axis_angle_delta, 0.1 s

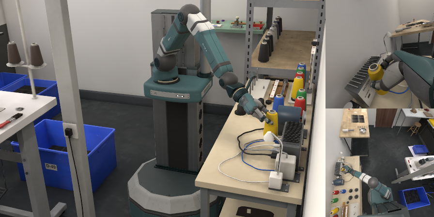R 467 581 910, -6 83 -55, 100 7 1, 25, tips 15 19 124, 15 73 125, 6 45 63. Base. Camera 1944 744 1612, -84 -35 -41, -36 93 -4

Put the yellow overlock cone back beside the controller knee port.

position: -3.5 0.6 0.0; rotation: 0.07 0.18 0.98 2.5; gripper: 0.9; thumb: 0.1 1.8 -0.3; index: 0.2 -1.8 -0.4; middle: 0.0 0.0 0.0
base: 0.0 0.0 0.0
